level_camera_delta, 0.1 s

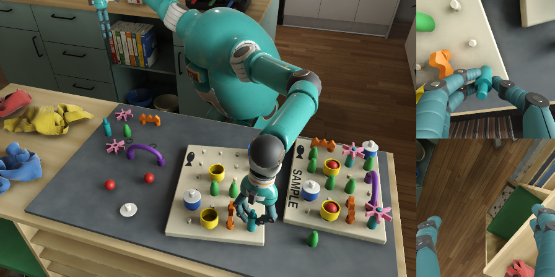R -447 603 1442, 0 100 -1, 28 -1 -96, 126, tips 0 -75 146, 12 74 147, -12 74 147. L 103 732 543, -5 100 2, 83 5 -55, 13, tips 0 15 144, 12 -14 145, -12 -15 146. Base. Camera 1661, -1 65 76, 100 2 0

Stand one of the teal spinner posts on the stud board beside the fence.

R500500499500500500500 L500512500501500500487t500476487i500521491m500522490 B500500500
